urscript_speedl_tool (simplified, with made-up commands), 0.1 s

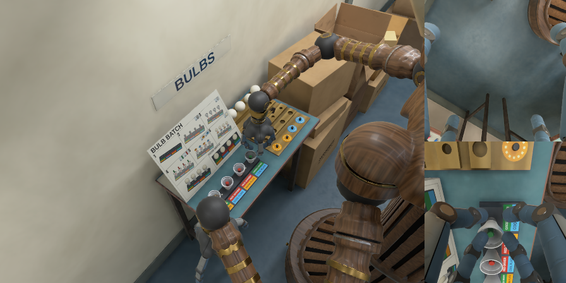R 82 1116 836, -1 100 0, 8 0 -100, 38, tips 0 -29 178, 29 0 178, 0 29 179, -29 0 179. L -75 957 315, 0 100 0, 67 0 75, 195, tips 0 110 179, 110 0 179, 0 -110 179, -110 0 179. Base. Camera 1219, -9 78 62, 99 11 0

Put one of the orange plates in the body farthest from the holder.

right: speedl(in_tool([0.173, -0.111, 0.032, 0.00, 0.00, 0.00]), a=5)
right: rq_move(205)
right: set_thumb([0.000, 0.000, 0.000])
right: set_index([0.000, 0.000, 0.000])
right: set_middle([0.000, 0.000, 0.000])
right: set_ring([0.000, 0.000, 0.000])
left: speedl(in_tool([0.000, 0.000, 0.000, 0.00, 0.00, 0.00]), a=5)
left: rq_move(0)
left: set_thumb([0.000, 0.000, 0.000])
left: set_index([0.000, 0.000, 0.000])
left: set_middle([0.000, 0.000, 0.000])
left: set_ring([0.000, 0.000, 0.000])
set_base([0.000, 0.000, 0.00])
